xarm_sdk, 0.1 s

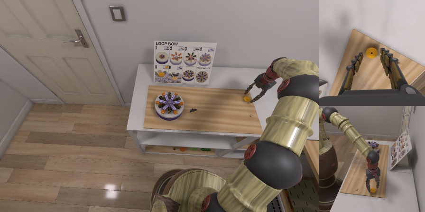R 765 -192 60, 1 0 -100, -69 -73 0, 58. Base. Camera 44 212 852, 47 17 -86, 34 -94 0
arm.set_servo_cartesian([765.4, -191.7, 60.2, -179.7, -0.3, -43.5])
arm.set_gripper_position(371)
base.move(0.0, 0.0, 0.0)

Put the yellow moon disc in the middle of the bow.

arm.set_servo_cartesian([765.5, -189.6, 60.3, -179.7, -0.3, -43.5])
